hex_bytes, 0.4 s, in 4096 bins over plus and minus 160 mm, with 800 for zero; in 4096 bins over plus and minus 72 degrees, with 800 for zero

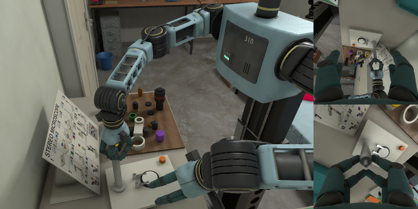R -120 587 529, 1 100 1, 69 -1 72, 19, tips 18 -17 131, 19 18 131, -19 5 126, -19 -4 126. L 64 464 336, -25 84 49, -89 0 -46, 112, tips 19 66 131, 19 -66 131, -19 -66 131, -19 66 131. Base. Camera 811, 1 59 81, 100 -1 0

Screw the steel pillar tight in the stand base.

81379C8028007F4AB2F72800800800800800800800800800800800800800800800800800800000800800800800800800800800800800800800800800800
